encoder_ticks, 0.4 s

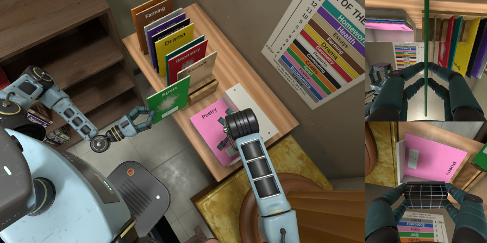R joints 100 55 -100 110 -102 75 148, 537 -203 1015, 34 0 -94, 2 100 0, 67, tips 19 -42 132, 19 42 132, -19 41 132, -19 -42 132. L joints 35 47 -106 122 -70 -79 20, 400 87 915, 97 -26 -1, 26 97 -3, 0, tips 19 8 130, 19 -8 130, -19 -8 131, -19 8 131. Torso joints 725. Base. Camera 239 -181 1724, 25 18 -95, 65 -76 3
3185,2672,913,3299,885,2898,3737,67,19,-42,132,19,42,132,-19,41,132,-19,-42,132,2444,2579,846,3440,1256,1147,2272,0,19,8,130,19,-8,130,-19,-8,131,-19,8,131,725,0,0,2048

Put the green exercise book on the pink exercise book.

3185,2671,914,3298,885,2899,3736,53,19,-23,130,19,10,126,-19,11,126,-19,-10,126,2383,2559,801,3471,1169,1105,2397,0,19,-13,118,19,22,110,-19,24,109,-19,-24,109,725,0,0,2048
